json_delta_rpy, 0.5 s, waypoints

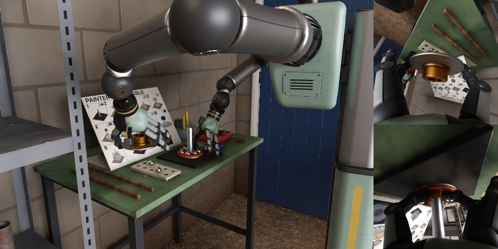R 458 -106 26, 27 47 -84, -84 54 4, 21, tips 0 -21 128, 23 103 129, 0 18 129, -23 103 129. L 468 297 169, 17 -56 -81, 92 38 -7, 98, tips 0 59 145, 23 -82 144, 0 -57 147, -23 -82 144. Base. Camera -16 979 425, 42 -87 -24, -90 -43 -1

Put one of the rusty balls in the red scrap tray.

{"right": {"position": {"x": 0.6, "y": 0.5, "z": -0.9}, "rotation": {"roll": 0.0, "pitch": 0.0, "yaw": -0.1}, "grip": 0.11, "thumb": {"thumb_x": 0.0, "thumb_y": 4.2, "thumb_z": 0.9}, "index": {"index_x": 0.0, "index_y": -0.5, "index_z": 0.1}, "middle": {"middle_x": 0.0, "middle_y": -3.5, "middle_z": 1.2}, "ring": {"ring_x": 0.0, "ring_y": 0.2, "ring_z": 0.3}}, "left": {"position": {"x": 0.1, "y": 0.3, "z": 1.2}, "grip": 0.66, "thumb": {"thumb_x": 0.0, "thumb_y": -23.7, "thumb_z": 0.3}, "index": {"index_x": 0.0, "index_y": -0.5, "index_z": -0.3}, "middle": {"middle_x": 0.0, "middle_y": 36.0, "middle_z": -2.8}, "ring": {"ring_x": 0.0, "ring_y": -0.5, "ring_z": -0.3}}, "base": {"forward": 0.2, "left": 0.1, "turn_left": 0.0}}
